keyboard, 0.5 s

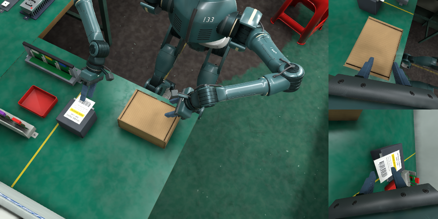R -245 1073 567, -29 77 -57, -37 -64 -67, 44. L 98 1030 502, -53 83 18, 31 0 95, 53. Base. Camera 1173, 6 90 43, 100 -7 0

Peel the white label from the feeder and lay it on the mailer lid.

R> a5 f13 s10 L> d30 r15 s56 k1 q10 l3 x53
